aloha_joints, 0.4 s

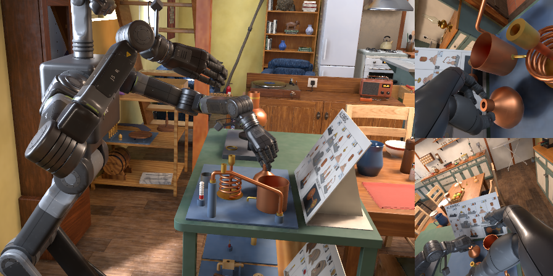R joints 56 72 -8 125 93 -73 86, 390 -236 445, 22 83 -52, 96 -27 -1, 96, tips 15 -12 123, 21 106 124, 4 106 125, -13 107 122, -28 104 102. L joints 67 19 -66 78 55 -57 -18, 597 3 97, 34 12 -93, -41 91 -3, 14, tips 15 -26 124, 15 -68 125, 6 -44 74, -10 -40 66, -21 -40 59. Torso joints 366. Base. Camera 463 -1359 609, -5 95 -30, 100 6 3
[1.165, 0.325, -1.155, 1.368, 0.965, -0.999, -0.309, 0.15, 0.015, -0.026, 0.124, 0.015, -0.068, 0.125, 0.006, -0.044, 0.074, -0.010, -0.040, 0.066, -0.021, -0.040, 0.059, 0.975, 1.255, -0.136, 2.176, 1.622, -1.273, 1.505, 1.00, 0.015, -0.012, 0.123, 0.021, 0.106, 0.124, 0.004, 0.106, 0.125, -0.013, 0.107, 0.122, -0.028, 0.104, 0.102, 0.366, 0.000, 0.000, 0.000]

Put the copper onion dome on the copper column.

[1.165, 0.324, -1.155, 1.366, 0.965, -0.999, -0.309, 0.07, 0.015, -0.031, 0.124, 0.015, -0.061, 0.125, 0.006, -0.044, 0.074, -0.010, -0.040, 0.065, -0.021, -0.040, 0.059, 0.975, 1.255, -0.136, 2.176, 1.622, -1.273, 1.505, 1.00, 0.015, -0.012, 0.123, 0.021, 0.106, 0.124, 0.004, 0.106, 0.125, -0.013, 0.107, 0.122, -0.028, 0.104, 0.102, 0.366, 0.000, 0.000, 0.000]
